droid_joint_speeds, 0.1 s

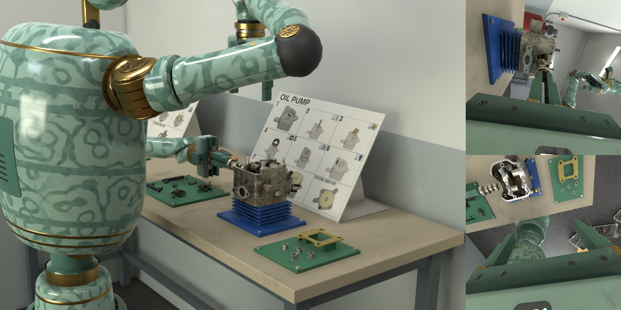R joints 121 55 -79 126 -110 133 -153, 347 -222 356, 0 0 -100, 0 -100 0, 110. L joints 36 31 -48 87 153 -61 9, 454 14 121, 0 -100 5, -1 5 100, 7. Torso joints 311. Base. Camera -551 -1404 606, 57 78 -26, 81 -58 1

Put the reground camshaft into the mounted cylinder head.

[0.00, 0.01, 0.00, 0.00, 0.00, 0.00, -0.01, 0.00, -0.07, -0.27, 0.14, -0.12, -0.11, -0.11, 0.07, 1.00, -0.001, 0.000, 0.000, 0.00]
